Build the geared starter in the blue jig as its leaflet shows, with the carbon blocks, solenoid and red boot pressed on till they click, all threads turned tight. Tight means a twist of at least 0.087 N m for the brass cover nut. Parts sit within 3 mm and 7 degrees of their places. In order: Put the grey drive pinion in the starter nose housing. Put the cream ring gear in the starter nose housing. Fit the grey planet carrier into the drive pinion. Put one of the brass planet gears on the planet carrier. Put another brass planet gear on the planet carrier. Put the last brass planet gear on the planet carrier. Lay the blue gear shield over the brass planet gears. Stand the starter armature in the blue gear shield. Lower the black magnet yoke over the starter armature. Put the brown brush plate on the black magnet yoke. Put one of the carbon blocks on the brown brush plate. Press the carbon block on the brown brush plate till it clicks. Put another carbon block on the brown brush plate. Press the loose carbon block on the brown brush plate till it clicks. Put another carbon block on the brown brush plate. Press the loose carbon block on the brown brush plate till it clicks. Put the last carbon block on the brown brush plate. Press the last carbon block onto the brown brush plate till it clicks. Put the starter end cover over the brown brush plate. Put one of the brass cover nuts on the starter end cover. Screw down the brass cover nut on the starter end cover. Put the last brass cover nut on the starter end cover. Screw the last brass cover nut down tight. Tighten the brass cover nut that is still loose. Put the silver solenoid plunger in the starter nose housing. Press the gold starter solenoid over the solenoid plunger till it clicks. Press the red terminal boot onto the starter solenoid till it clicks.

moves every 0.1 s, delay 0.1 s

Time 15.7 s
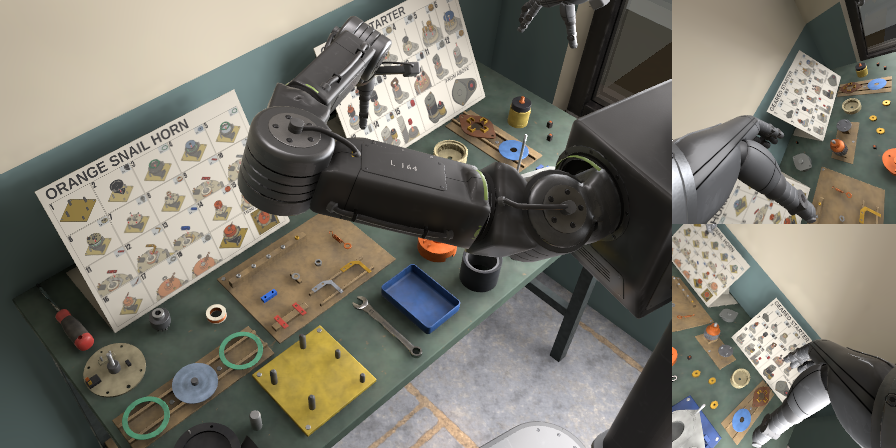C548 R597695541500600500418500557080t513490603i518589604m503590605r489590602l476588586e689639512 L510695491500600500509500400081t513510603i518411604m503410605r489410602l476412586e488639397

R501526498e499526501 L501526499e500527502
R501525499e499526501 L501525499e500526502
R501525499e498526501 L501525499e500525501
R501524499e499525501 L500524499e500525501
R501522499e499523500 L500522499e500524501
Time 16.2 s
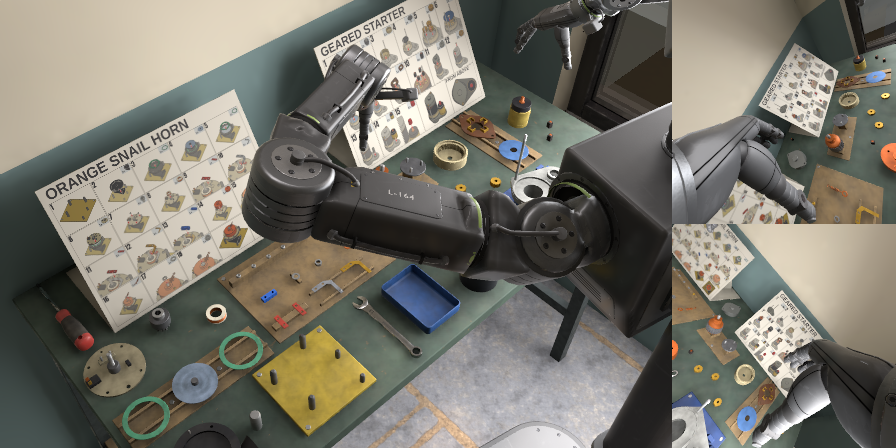C548 R597706541500600500418500557080t513490603i518589604m503590605r489590602l476588586e689651512 L510706492500600500509500400081t513510603i518411604m503410605r489410602l476412586e488651397

R500523499e498524501 L500523499e500524501
R500523499e498524501 L501524498e500524501
R500523499e498524501 L501523498e500524501
R501520499e499523500 L501520499e501523501
R501515499e499520499 L501514499e501519501
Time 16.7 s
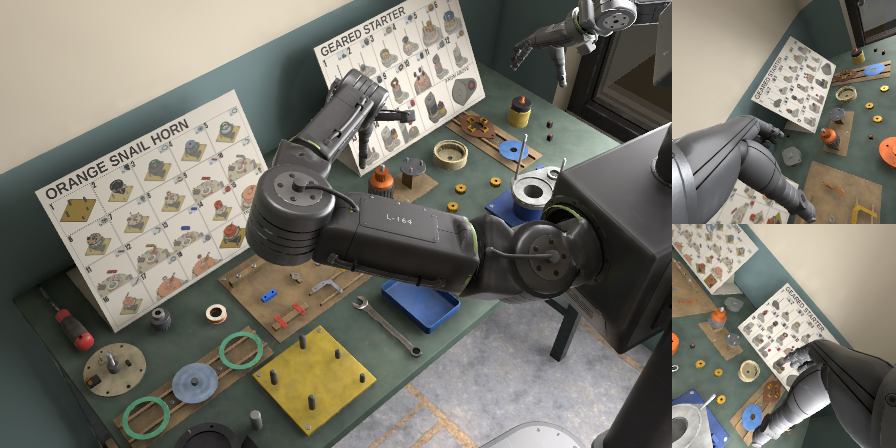C548 R597716541500600500418500557080t513490603i518589604m503590605r489590602l476588586e689661512 L510716491500600500509500400081t513510603i518411604m503410605r489410602l476412586e488661397

hold
hold
L500500499
hold
hold
hold
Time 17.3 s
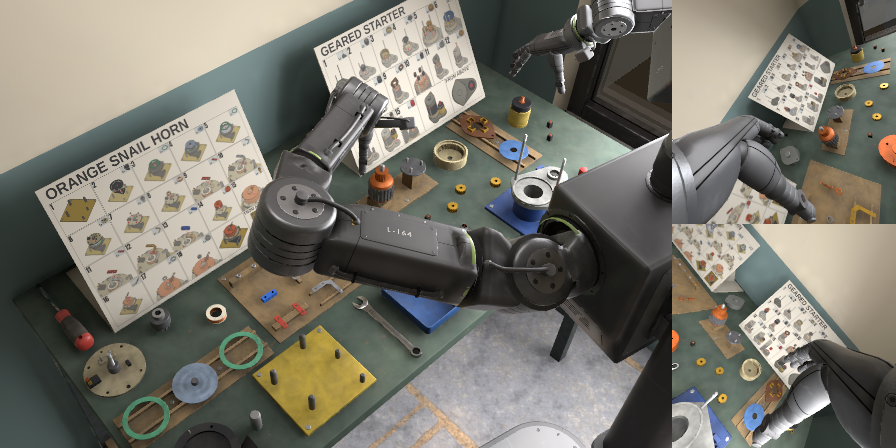C548 R597718541500600500418500557080t513490603i518589604m503590605r489590602l476588586e689664512 L510718491500600500509500400081t513510603i518411604m503410605r489410602l476412586e488664397

hold
Lm500502500
Li498500500m500517498r500511501l500503502
Li496500500m500540486r500533495l501520506
Li496500500m501548466r501552474l505548495
Li497500500m502535461r502543457l506552471
Lm502515471r502524462l504534461
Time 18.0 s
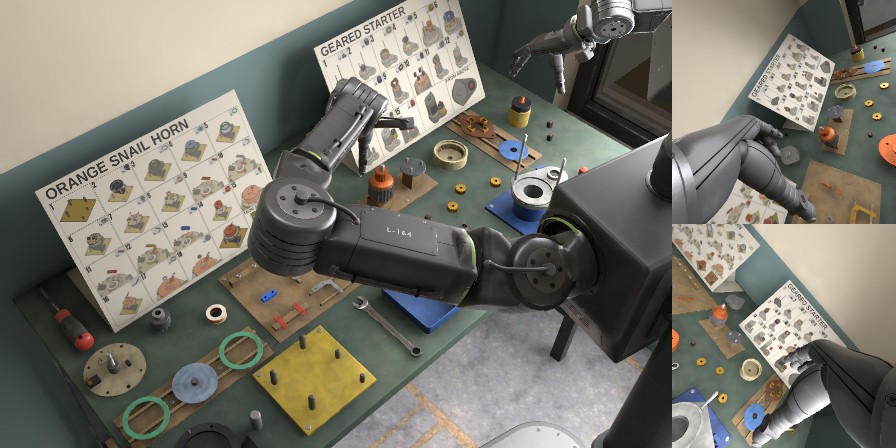C548 R597718541500600500418500557080t513490603i518589604m503590605r489590602l476588586e689664512 L510718491500600500509500400068t513510603i514411604m504448592r490443597l478434592e488664397

Lr501505478l501510469
Lm500501496r501501494l500500486
Lr500500495l501499495
R508499504500501500500 L492499495m500500499
R517499512500503500500 L480499489500498501500t500499500i500501500
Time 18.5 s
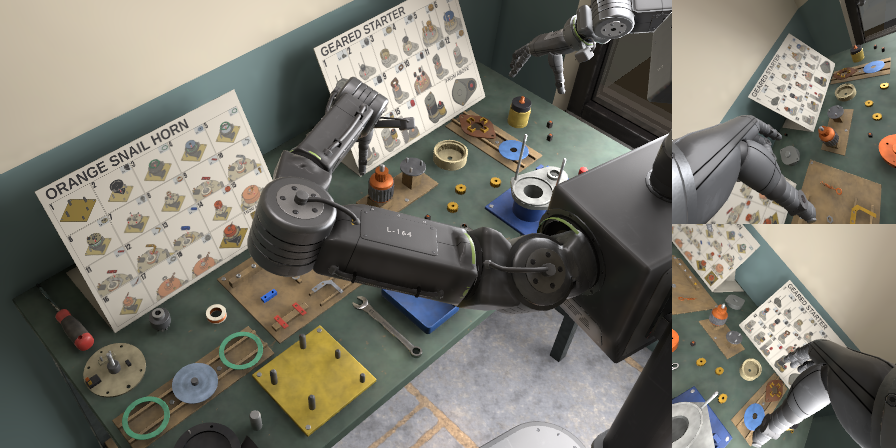C548 R597718541500600500418500557080t513490603i518589604m503590605r489590602l476588586e690664512 L510718491500600500509500400061t513511603i513411604m505464563r492466557l482467551e488664397

R531499522500504500500 L465499481499497503500t500494502i500506502m500500499
R541499530501505500500 L453500474499496504500t500499500i500503501
R548499535501506500500 L445500470499495504500t500496501i500504501
R551500537500506499500 L441500469499494504500t500489502i500511502l500500499
R552500538500506499500 L440500469499494504500t500498501i500499500l500501500
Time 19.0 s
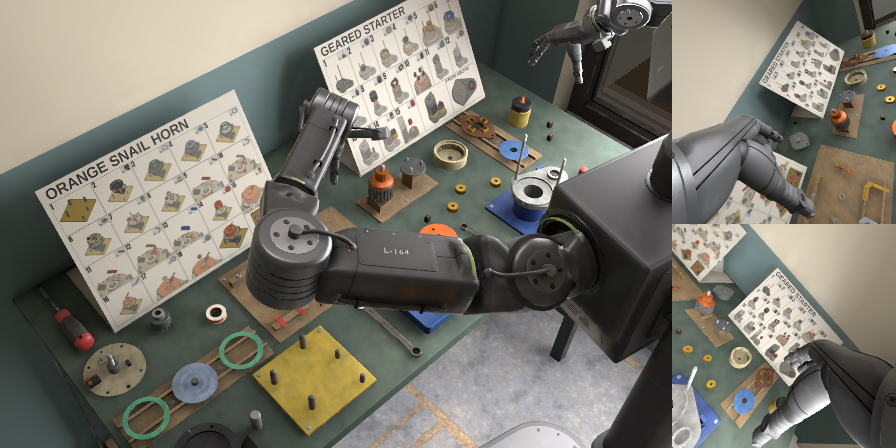C548 R612718552499600500422499563080t513490603i518589604m503590605r489590602l476588586e700671507 L493718482496600499514500401054t513507604i513418606m505463562r492466555l482467550e487671384

R552500539500506499500 L439500469499494504500t500495500i500499499l500501500
R552500539501507500500 L440500469498495504500t500499499l500500501
R551499538501507500500 L440500468498494505500i500500499
R543503531 L440500468499494505500t500498499i500505498l500499500
R531508522500504499500 L440500468499494505500t500496500
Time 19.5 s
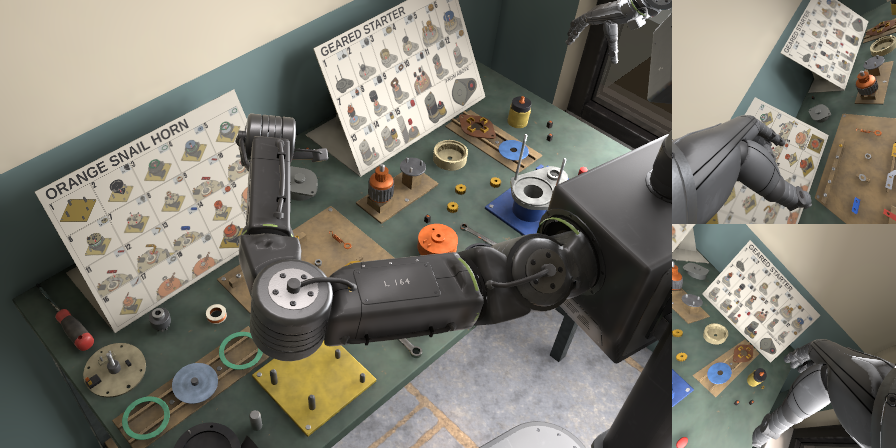C548 R633718569499600500428500570080t513490603i518589604m503590605r489590602l476588586e706676503 L467718469491600497522499402044t513500605i513423607m505463562r492466555l482467551e488678373

R518508512 L439500469499495505500i499500499
R508506505 L439499469499494505500t500494500i500488499
L439500469499494504500t500490500i500489500
L439499469499494505500t500491500i501515499m500500499r500500499l500500499
L440502469499494505500t500503500i500507500m501500500r500501500l500501500
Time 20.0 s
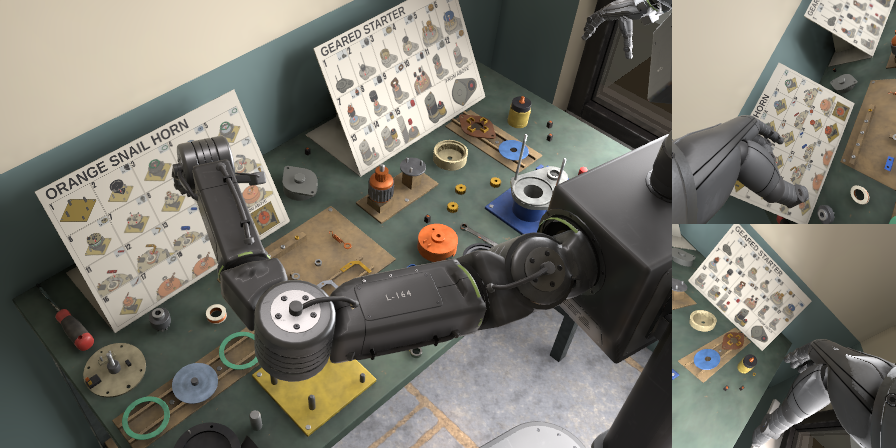C548 R639721574500600500430500571080t513490603i518589604m503590605r489590602l476588586e706677503 L441718456486599495530500405039t513492605i513416605m505463562r492466555l482467550e489681371

L441506470498494505500t500499500i500502499m500500501r500500501e498495511
L450521474498495504500t499498500i499498499m500500501r500500501e497495513
L461537480499496504500t500498500i500507500e496502512
L476553487t500498500i500512500l500499500
L489562493t500497500i500504500
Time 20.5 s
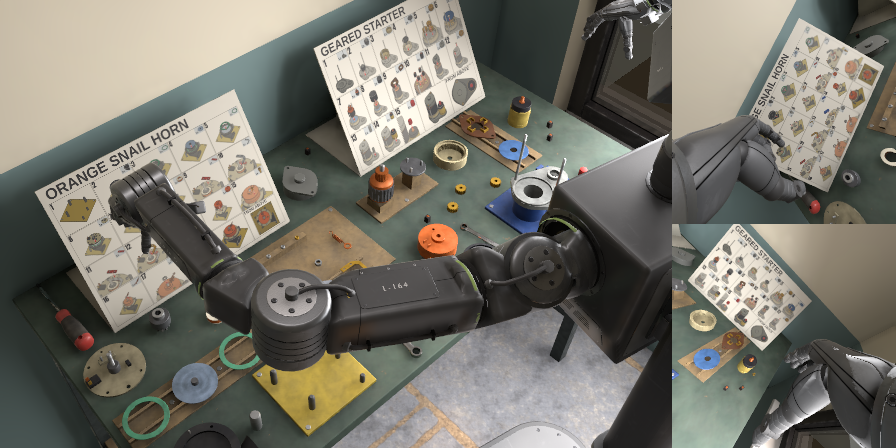C548 R639721574500600500430500571080t513490603i518589604m503590605r489590602l476588586e706677503 L419726445482598492536499407030t513489605i513429606m505463562r492466556l482468550e487681376

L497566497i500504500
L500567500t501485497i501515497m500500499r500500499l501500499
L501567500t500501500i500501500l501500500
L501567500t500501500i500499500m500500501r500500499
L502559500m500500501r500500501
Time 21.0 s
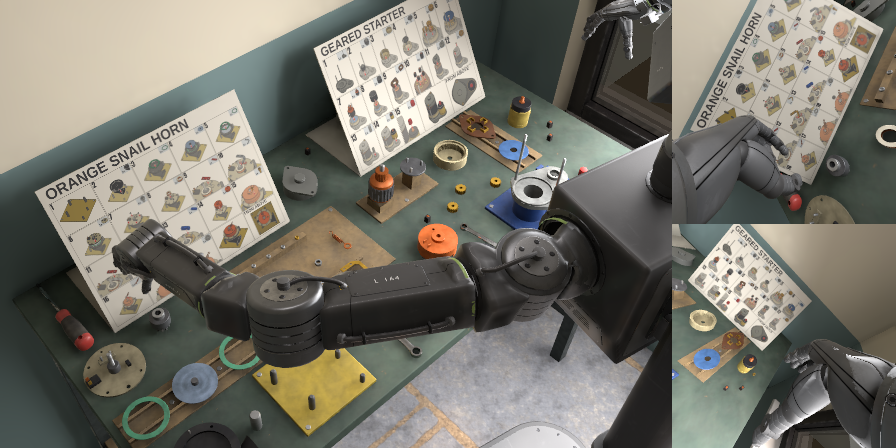C548 R639720574500600500430500571080t513490603i518589604m503590605r489590602l476588586e706677503 L417752444481598492537500407015t513480604i513442604m505464562r492466555l482467550e486686380

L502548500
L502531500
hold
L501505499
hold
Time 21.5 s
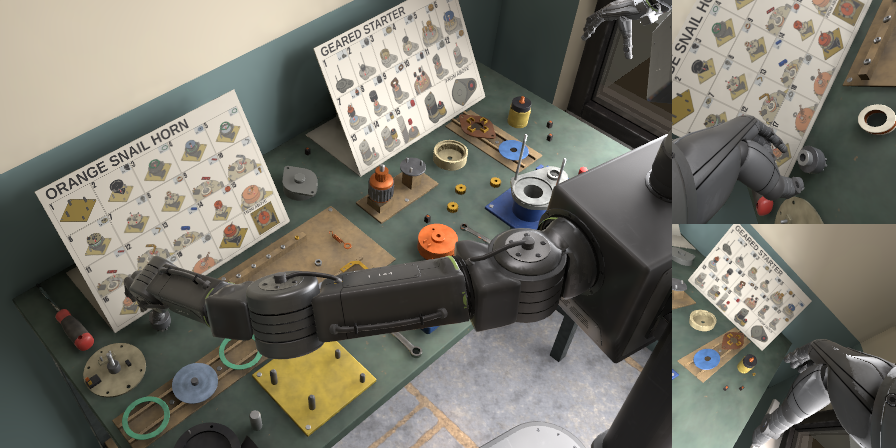C548 R639721574500600500430500571080t513490603i518589604m503590605r489590602l476588586e707677503 L417771444481598492537500407023t513486604i513436605m505464563r492466556l482467550e485693386

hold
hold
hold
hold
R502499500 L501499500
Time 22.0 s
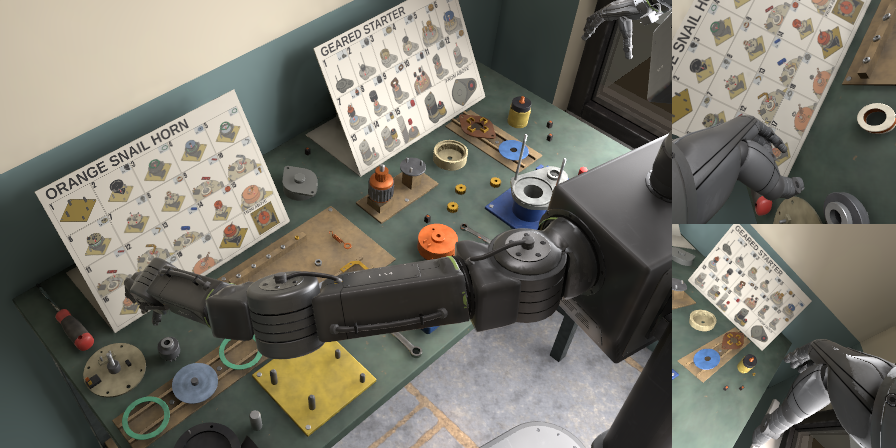C548 R639721574500600500430500571080t513490603i518589604m503590605r489590602l476588586e706677503 L417771444481598492537500407023t513486604i513436605m505464563r492466556l482467550e485693386

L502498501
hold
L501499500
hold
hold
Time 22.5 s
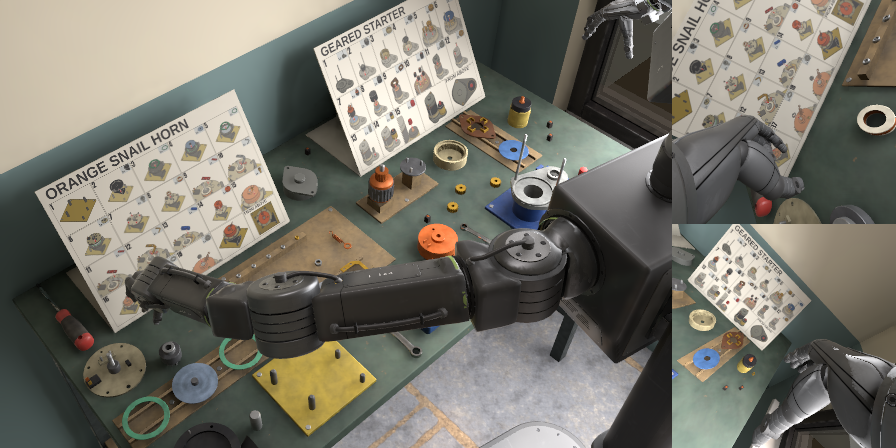C548 R640720574500600500430500571080t513490603i518589604m503590605r489590602l476588586e706677503 L417771444481598492537500407023t513486604i513436605m505464563r492466556l482467550e485693386

hold
L502487498500501500500
L503475496500503500500e500485490
L505469490500508500500e502486482
L509473483500514500500
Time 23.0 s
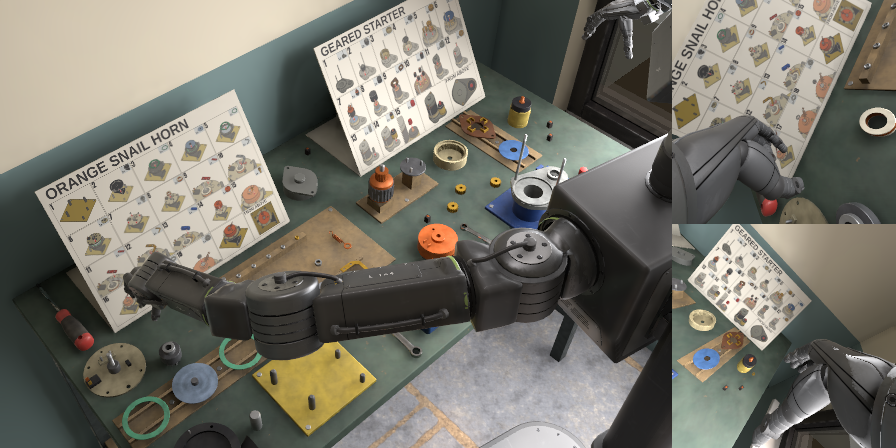C548 R640720574500600500430500571080t513490603i518589604m503590605r489590602l476588586e707677503 L418764443480598493534500406023t513486604i513436605m505464563r492466556l482467550e486690383

R501500499 L512483478500519500500
L513491475500521500500
L513497474500522499500
L513500475500522499500
L512509476501522499500
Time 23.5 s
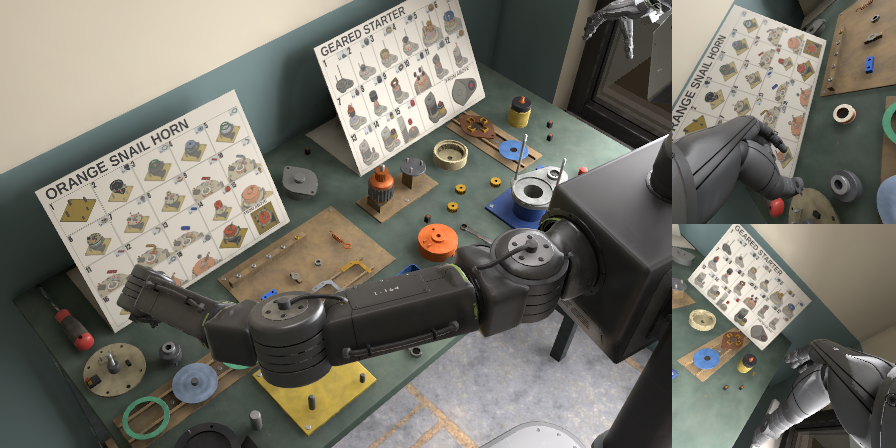C548 R640721574500600500430500571080t513490603i518589604m503590605r489590602l476588586e706677503 L423760434479598498505499400023t513486604i513436605m505464563r492466556l482467550e488690373

L511518478501520500500
L508525484500514500500
L505526491
L502519496
L501510499500501500500
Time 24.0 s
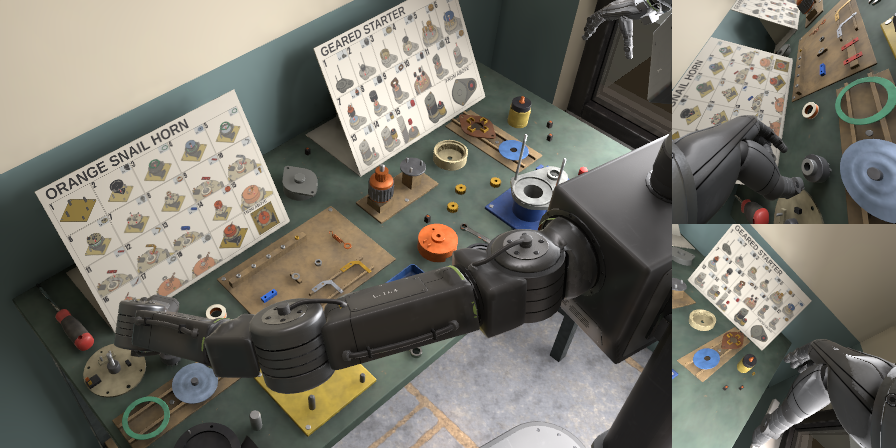C548 R640721574500600500430500571080t513490603i518589604m503590605r489590602l476588586e706677503 L425769428479598503486500401023t513486604i513436605m505464563r492466556l482467550e488693375

hold
hold
L501499499
hold
L501504499
L501512500
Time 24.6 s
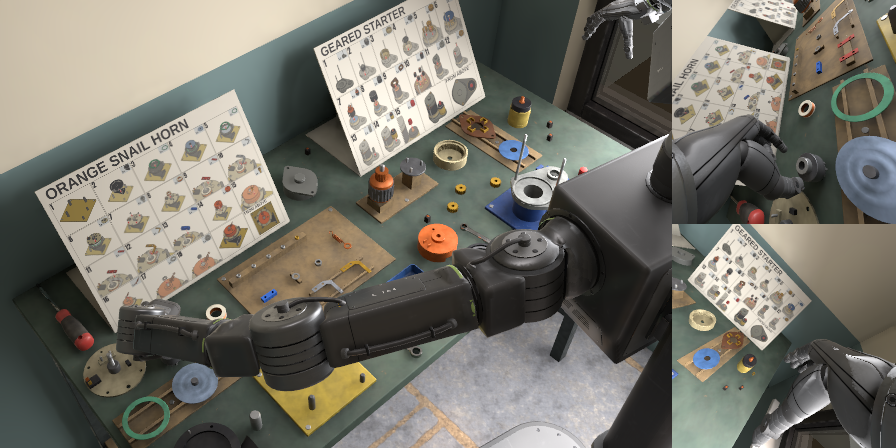C548 R640721574500600500430500571080t513490603i518589604m503590605r489590602l476588586e706677503 L425770428479598503486500401023t513486604i513436605m505464563r492466556l482467550e488693375

L501517500
L501517500
L501512499
L501507499
L501502499
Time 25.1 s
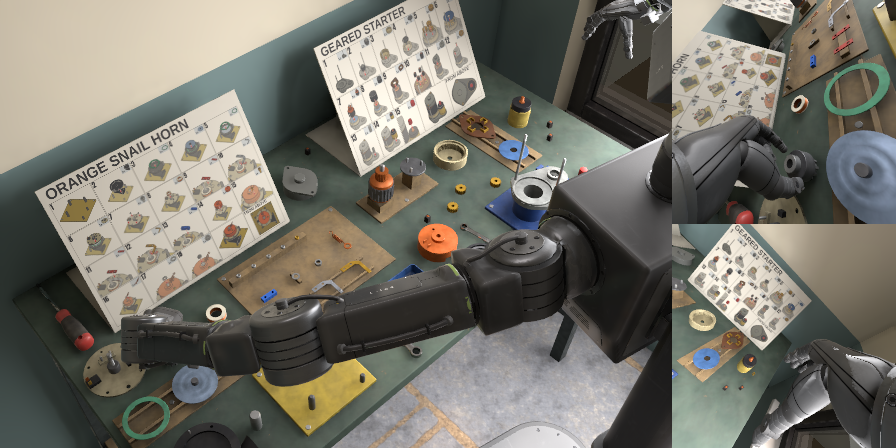C548 R640721574500600500430500571080t513490603i518589604m503590605r489590602l476588586e706677503 L426777428479598503486500401023t513486604i513436605m505464563r492466556l482467550e487697379

hold
Lt500494500i500505500
hold
Li500505500
Lt500495500i500505500
Lt500496500i500505500
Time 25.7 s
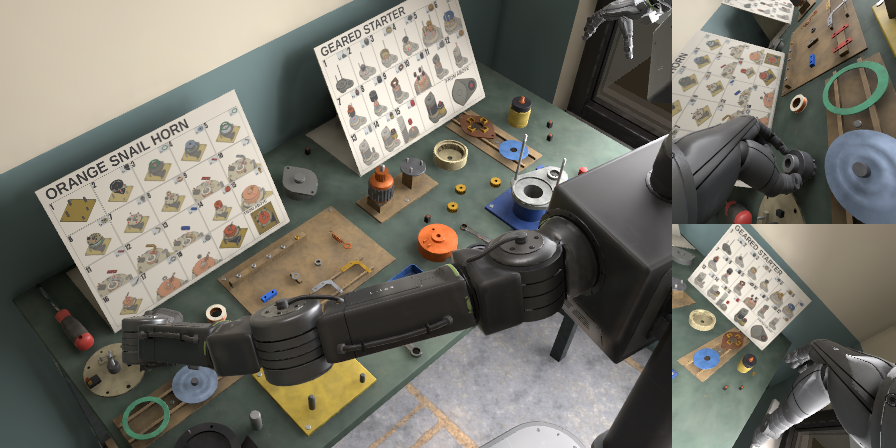C548 R640721574500600500430500571080t513490603i518589604m503590605r489590602l476588586e706677503 L426777428479598503486500401016t513480605i513440605m505464563r492466556l482467550e487697379

Lt500496500i500505500
Lt500496500i500505500
Lt500496500i499500500
Lt500499499i500503499
Lt500493498i501509498m500500499r500500499l500500499
Lt501487496i502516495m500500497r500500497l500500498
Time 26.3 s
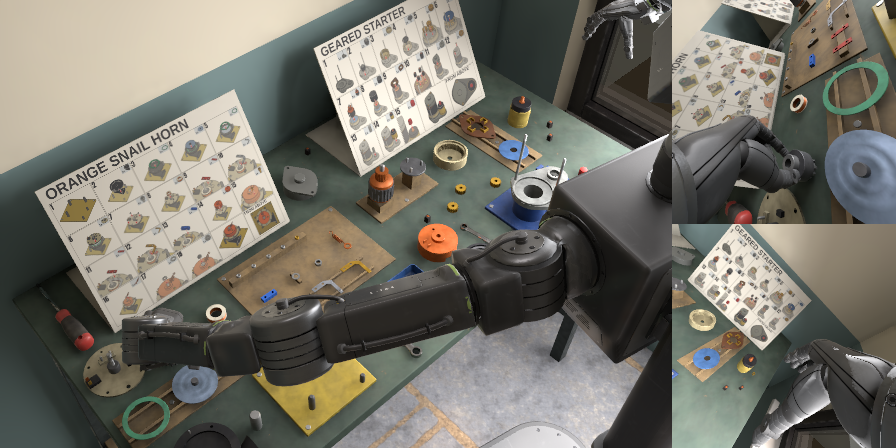C548 R640721574500600500430500571080t513490603i518589604m503590605r489590602l476588586e706677503 L426777428479598503486500401009t513476604i513444606m505464563r492466556l482467550e487697379

Lt501483494i503519493
Lt501484495i503517494m500500497l501500498
Lt502484495i503516495m500500497r500500498l501500498
Lt502483494i503516494r500500498
Li503517494m500500497r500500498l500500498
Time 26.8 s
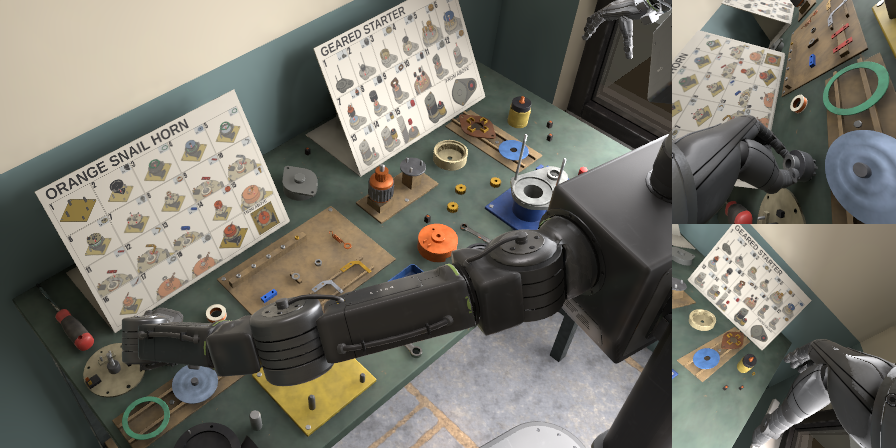C548 R640721574500600500430500571080t513490603i518589604m503590605r489590602l476588586e706677503 L426777428479598503486500401007t513475604i513447605m505463558r492466552l483467547e487697379

hold
Lm500500497r500500498l500500498
L501498499
L501486499e502497491
Re499496500 L501470500m500499498r500499498l500499498
L503451500
L507439502
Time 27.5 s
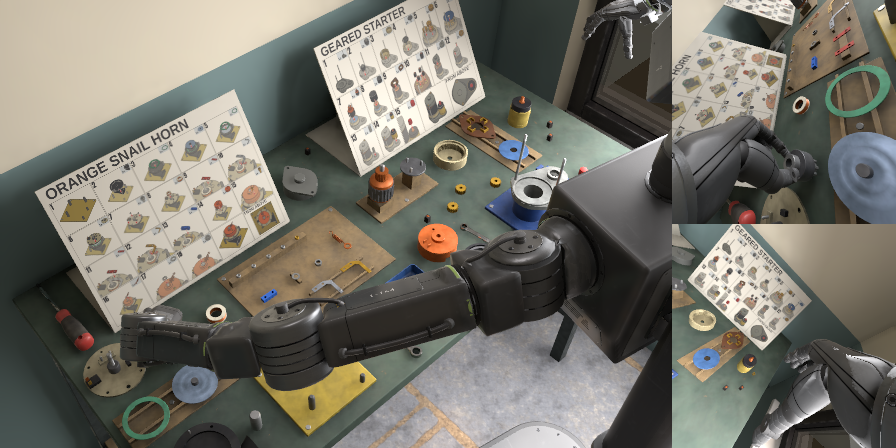C548 R639721574500600500430500571080t513490603i518589604m503590605r489590602l476588586e706677503 L426772428479598503486500401007t513474604i514447605m505463554r492466549l482466544e488694374

L520440509500501500500
L535448517r499499499l500499499
L549464524500503499500
L558477528501503499500
L562485530501504499500
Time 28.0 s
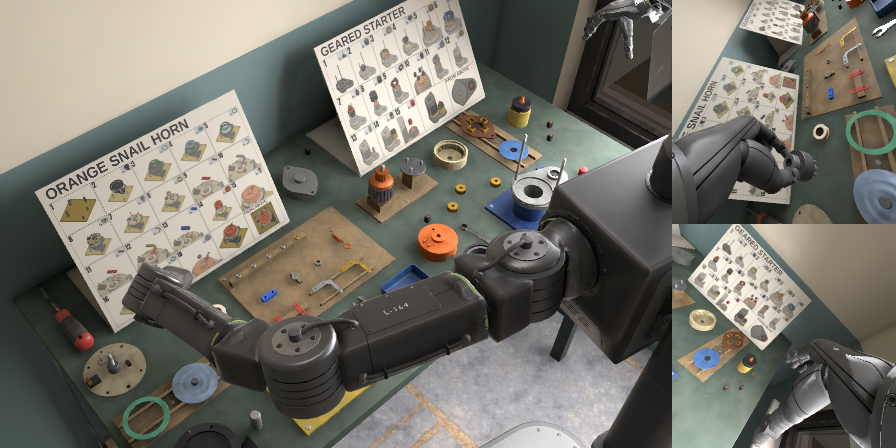C548 R640721574500600500430500571080t513490603i518589604m503590605r489590602l476588586e706676503 L437751434479598503484499401007t513474604i514447605m505462553r491465547l482465542e493687361

L564488531501504499500
L565489532501504499500
L565490532501504499500
L565490532501504499500
L565490531500504499500
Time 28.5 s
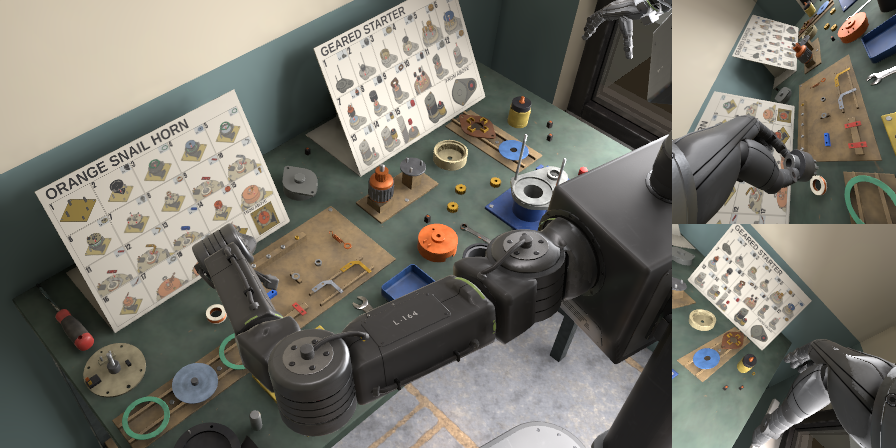C548 R640721574500600500430500571080t513490603i518589604m503590605r489590602l476588586e706676503 L464746448479598504479500402007t513474604i514447605m505462553r491465547l482465542e495686358

L565490531500504499500
L564491531500504499500
L564490531501504499500
L564490530501504499500
L564490530501504500500
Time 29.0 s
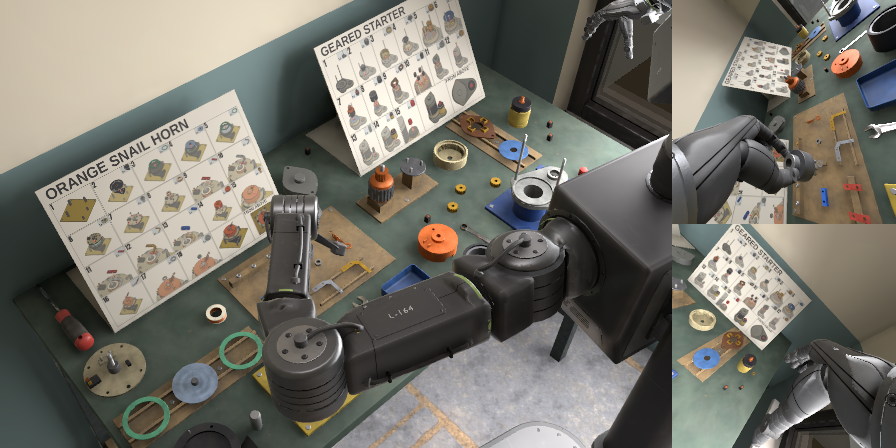C548 R640721574500600500430500571080t513490603i518589604m503590605r489590602l476588586e706676503 L491742462480598505474500404007t513474604i514447605m505462553r491465547l482465542e491688365

L563490530501504500500e485504542
L563490530501504500500
L563490530500504499500
L564490530500504499500
L563490530
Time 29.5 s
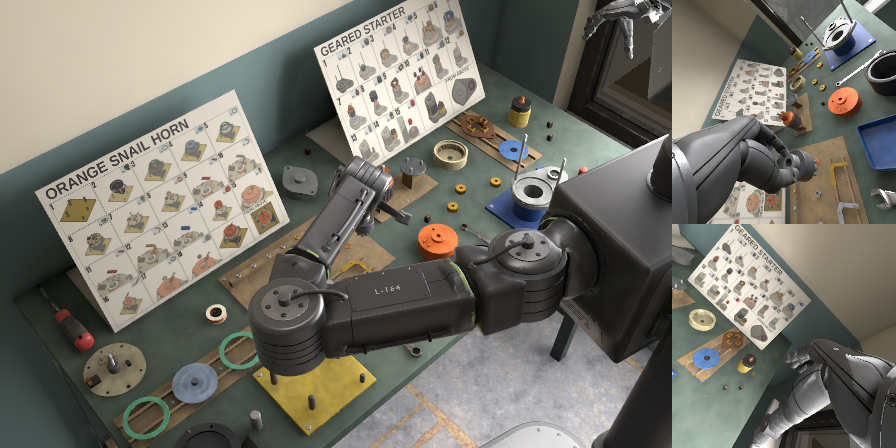C548 R640721574500600500430500571080t513490603i518589604m503590605r489590602l476588586e706676503 L515739474480598507469500405007t513474604i514447605m505462553r491465547l482465542e486689381

L563490530501503500500
L563490530501504500500t503483495r500499499e506501574
L563489530501504500500e512498575
L563489530501504500500e518494575
L563490530500504500500
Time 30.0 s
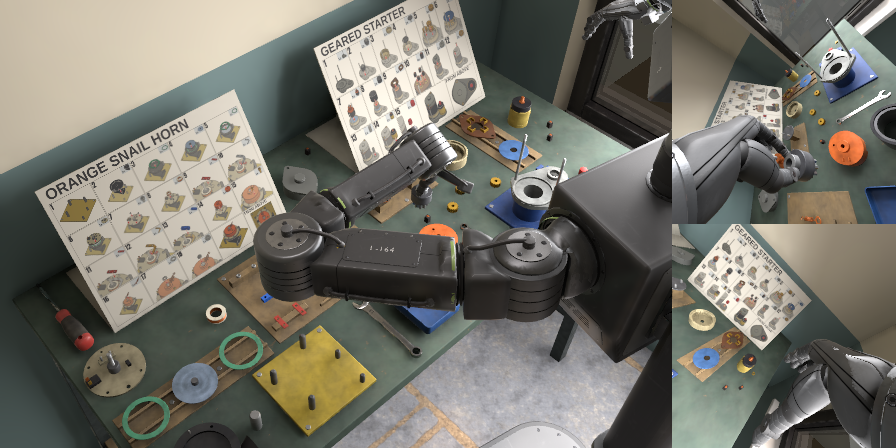C548 R640721574500600500430500571080t513490603i518589604m503590605r489590602l476588586e706676503 L541735488481598508464500407007t514474604i514447605m505462553r491464547l482465542e486691411

L563490530500504499500e532490571
Re499498501 L563489529501504499500e537479566
L562489529501504499500e542477561
L562490529501504500500e546474556
L562490529501503500500e550476551
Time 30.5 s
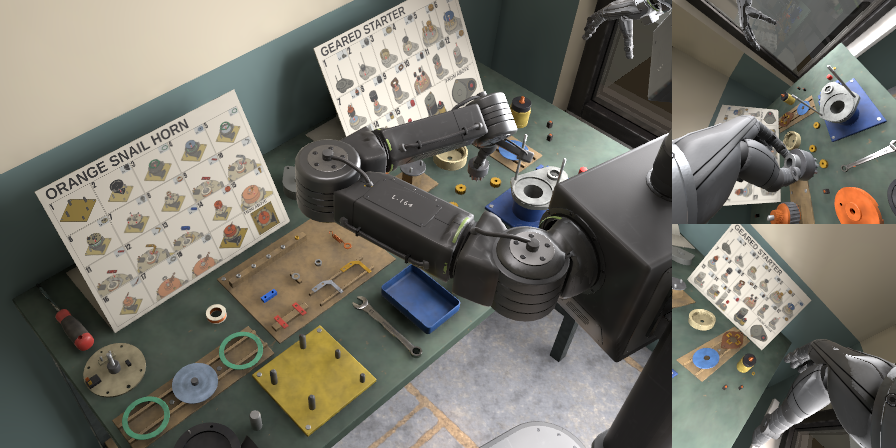C548 R640721574500600500430500571080t513490603i518589604m503590605r489590602l476588586e706677503 L571731503481598509458500409007t515474605i514447605m505462553r491464547l482465542e504683447

L561490529501503500500e551483545
L559490528501503499500t500483494e552490539
L550491524501503499500e545496530
L539493518501503499500e535499521
L522495510e522500512
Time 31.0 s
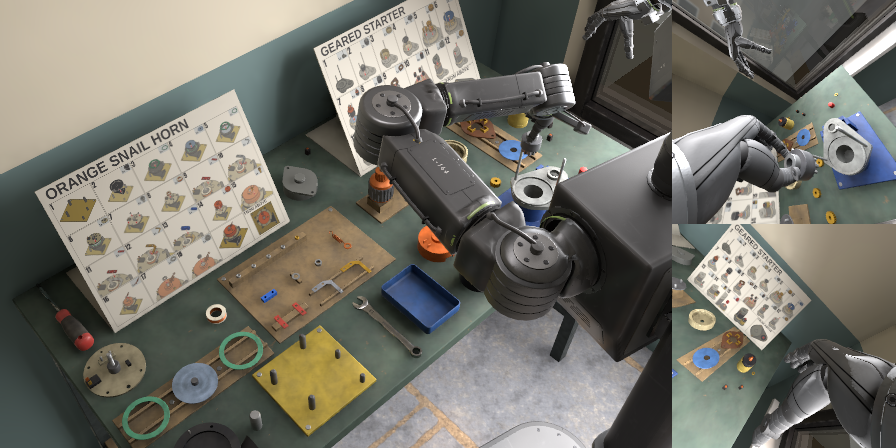C548 R640721574500600500430500571080t513490603i518589604m503590605r489590602l476588586e706676503 L596727516481598509454500411007t515474604i514447605m505462553r491464547l482465542e524678463

R499498498
L502498500
hold
hold
hold
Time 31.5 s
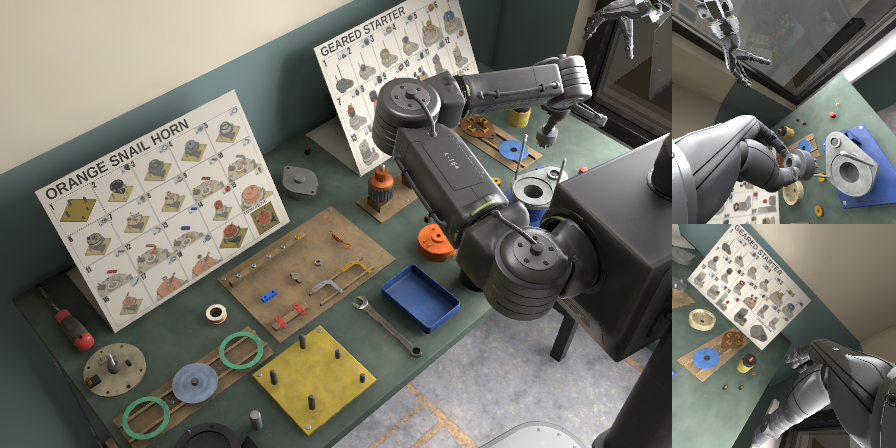C548 R640721574500600500430500571080t513490603i518589604m503590605r489590602l476588586e706676503 L600727518482598510453501412007t515474604i514447605m505462553r491464547l482465542e526678464

hold
hold
L497499497
hold
hold
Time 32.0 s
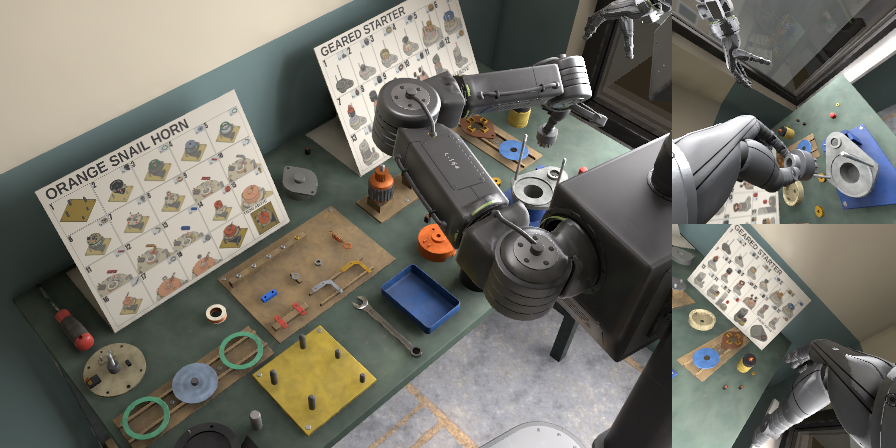C548 R640721574500600500430500571080t513490603i518589604m503590605r489590602l476588586e706676503 L600727518482598510453501412007t515474604i514447605m505462553r491464547l482465542e526678464

hold
hold
L503510500
L506524501500501500500
L506542500
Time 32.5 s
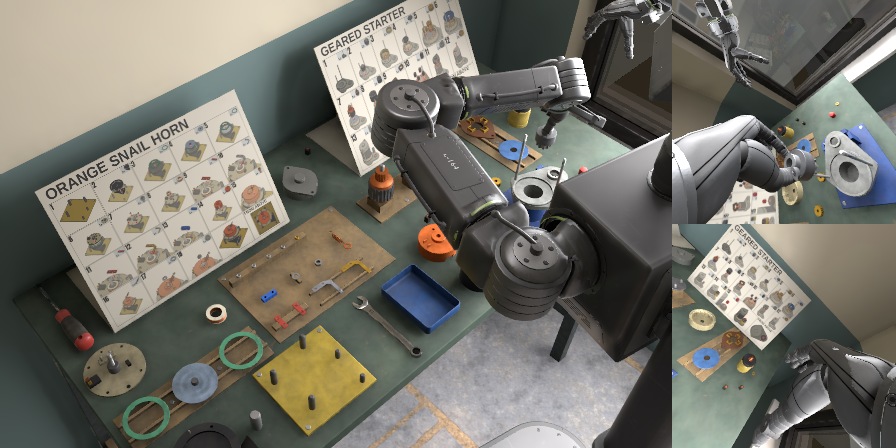C548 R640721574500600500430500571080t513490603i518589604m503590605r489590602l476588586e706676503 L600730518482598510453501412007t515474604i514447605m505462553r491464547l482465542e527680464

L503556499
L501564498e506538502
L500565498e505537500
L499556498e507532500
L500543497e505526499
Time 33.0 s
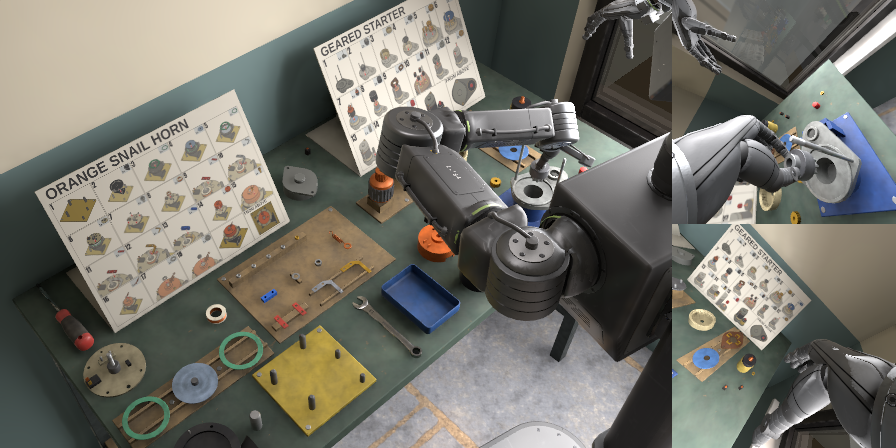C548 R640721574500600500430500571080t513490603i518589604m503590605r489590602l476588586e706676503 L601753518482598510453500412007t515474604i514447605m505462553r491464547l482465542e529692465

L500525498
L500511498
hold
hold
hold
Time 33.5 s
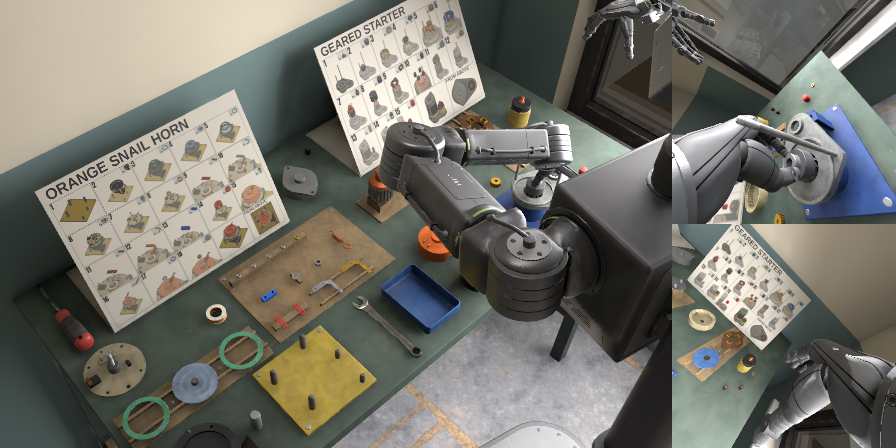C548 R640721574500600500430500571080t513490603i518589604m503590605r489590602l476588586e706677503 L601762518482598510453501412007t515474604i514447605m505462553r491464547l482465542e530699465

L499500499t499483494
L499502499
L499503499
L500504498
L500504498
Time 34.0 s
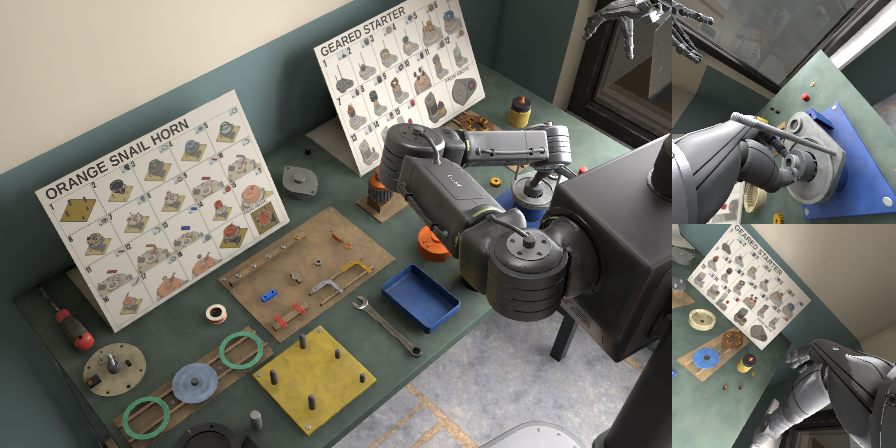C548 R640721574500600500430500571080t513490603i518589604m503590605r489590602l476588586e706677503 L601763518482598510453501412007t512474604i514447605m505462553r491464547l482465542e530700465

L500503498
hold
Lt503483494
hold
hold
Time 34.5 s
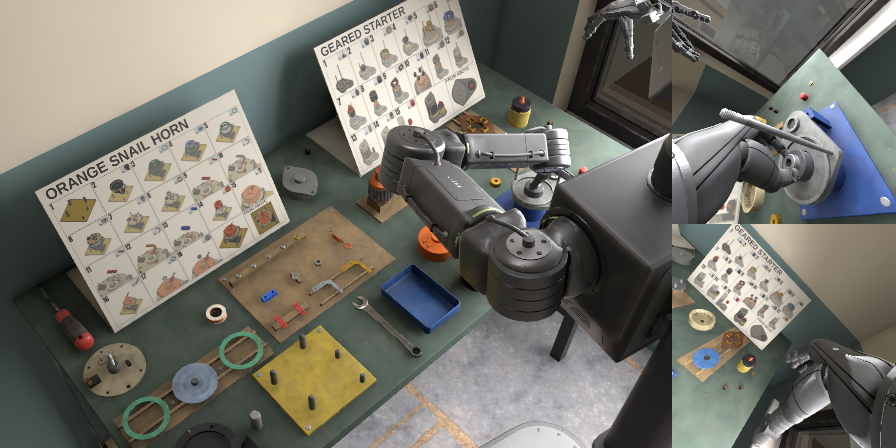C548 R640721574500600500430500571080t513490603i518589604m503590605r489590602l476588586e706677503 L601764518482598510453501412007t513474604i514447605m505462553r491464547l482465542e530701465

L500500498502500500500
L500501498
L500502498502500500500
L500502498
L500503498
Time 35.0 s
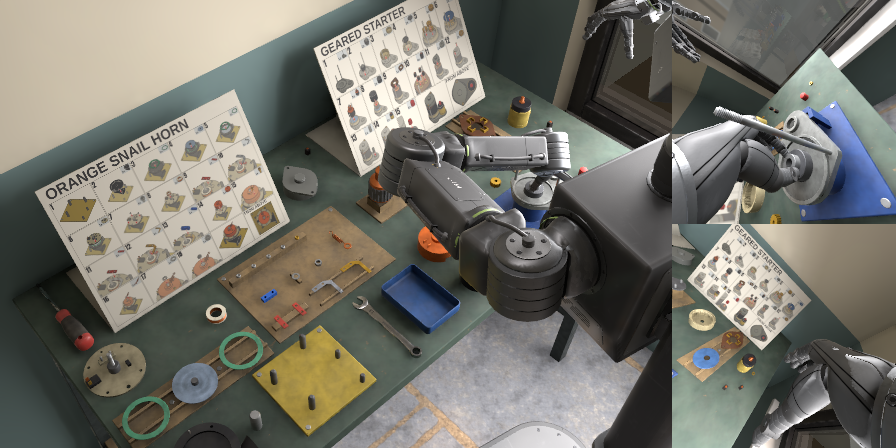C548 R640721574500600500430500571080t513490603i518589604m503590605r489590602l476588586e706677503 L601765518482598512453502412007t514474604i514447605m505462553r491464547l482465542e530702465

L500505498
L500508499
L499510499
L499508499
hold
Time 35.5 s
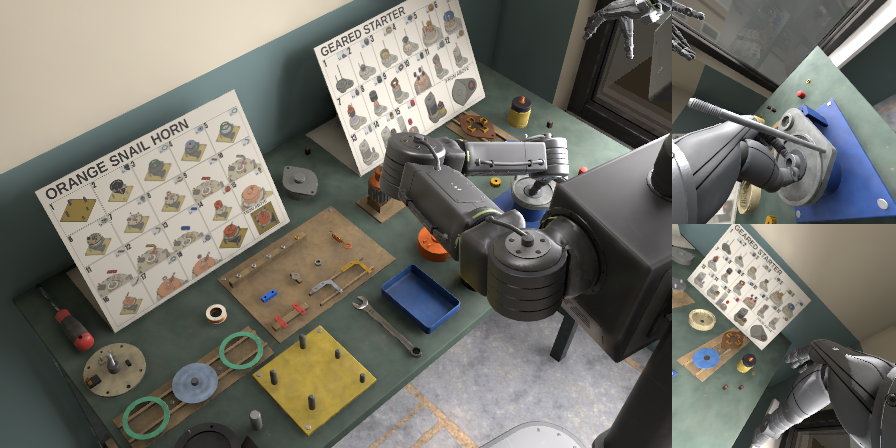C548 R640721574500600500430500571080t513490603i518589604m503590605r489590602l476588586e706677503 L601769518482598512452502412007t514474604i514447605m505462553r491464547l482465542e531704464

hold
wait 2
L500499498t501491497i501509497
Lt500499500i500501500
Lt500501500i500499500
Lt500502500i500499500
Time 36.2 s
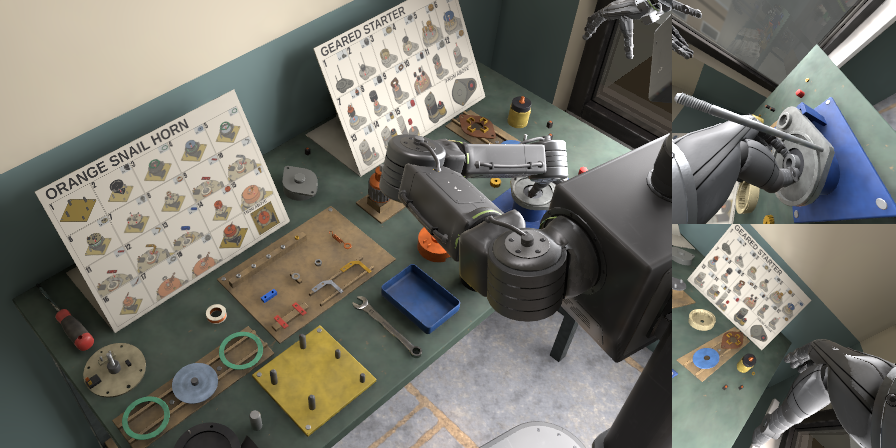C548 R640721574500600500430500571080t513490603i518589604m503590605r489590602l476588586e706677503 L601769518482598512453502412008t514475604i514445606m505462553r491464547l482465542e531704464

Lt500503500i500499500
Lt500504500i500498500
Lt500510500i500494500m500501503r500501503l500502502
Lt499511500i499495500m500501506l500502505
Lt499512501i499494500m500502506r500502506l500501503
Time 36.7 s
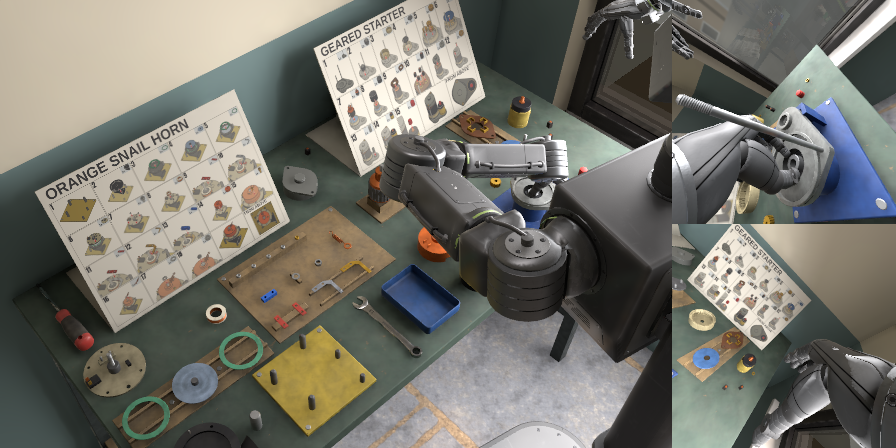C548 R640721574500600500430500571080t513490603i518589604m503590605r489590602l476588586e706677503 L601769518482598512452503412010t513476604i514444605m505463553r491464547l482465542e531704464

Lt499512501i498493500m500500505r500501504l501501505
Lt500512501i499493500m500500504
Lt500513501i499493500m500500502r500500502
Lt500514501i499493500m500500502r500500502
L499501498t500514501i499492501l500500501
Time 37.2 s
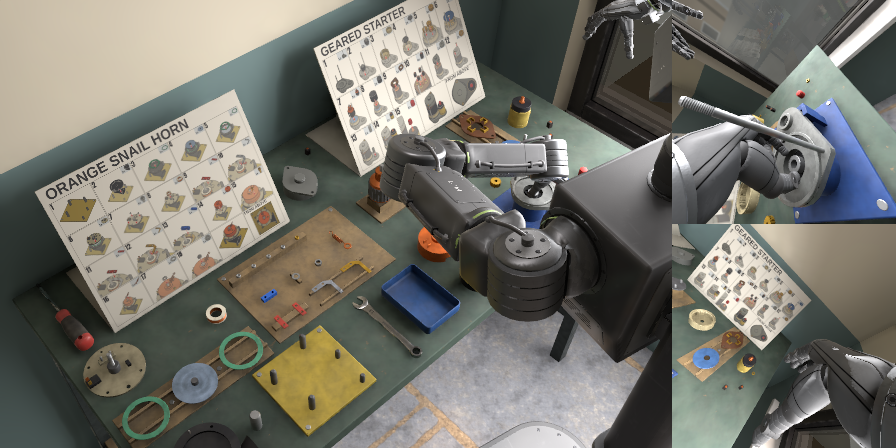C548 R640721574500600500430500571080t513490603i518589604m503590605r489590602l476588586e706677503 L601769518482598512452503412014t512479603i513441604m505464561r492466553l482467549e531704464

Lt500515501r500500502
Lt500508502i500498501
Lt501496500i501509499m500500499r500500499
Lt502488498i503516497m500500497r500500497l501500498
Lt502485496i503520495
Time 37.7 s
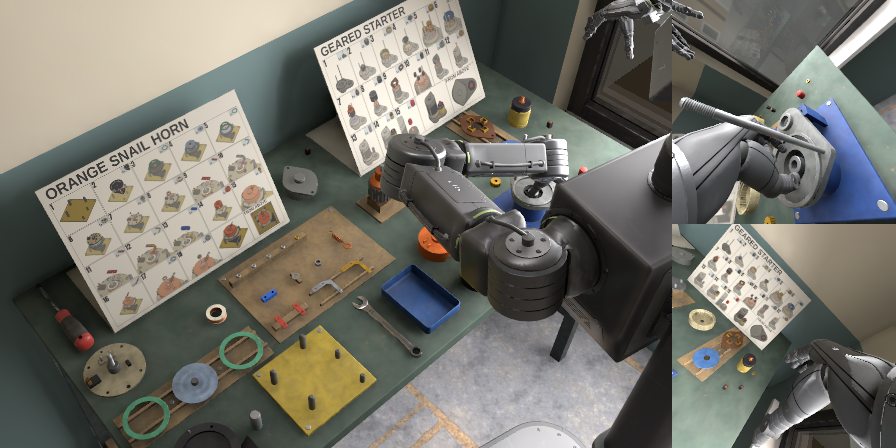C548 R640721574500600500430500571080t513490603i518589604m503590605r489590602l476588586e706677503 L601769518482598513452503412015t512479604i512437605m505464562r492466555l482468550e531704464

Rr500499500 Li502516496m500500497
Ri501500500m501500500r500483501l501493503 Lm500500497r500500498l501500498
Ri502500500r501456489l503469505 Lt500498500i500503500r500500498
Rm502500500r502446464l506449489 Li500501500m500500497r500500498l500500498
Rr502462455l505453465 Lr500500498l500500498
